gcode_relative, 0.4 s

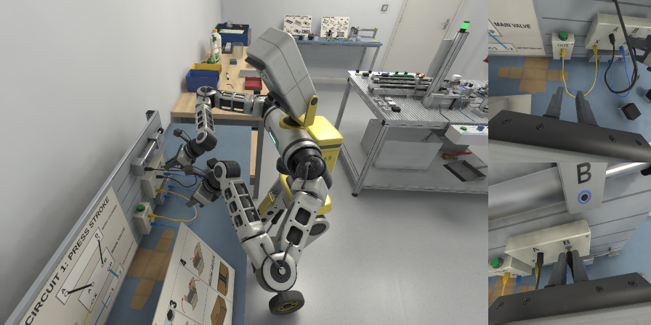R 510 -91 200, 77 -20 -61, -25 -97 1, 13. L 421 134 216, 54 -29 -79, -47 -88 0, 24. Base. Camera 374 718 834, -17 -76 -62, -98 20 2

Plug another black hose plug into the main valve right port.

T1 G91 G1 X16.4 Y-4.4 Z-1.7 A-0.3 B-1.2 C0.3 S0.5
M100 (base) -0.4 0.1 0.0
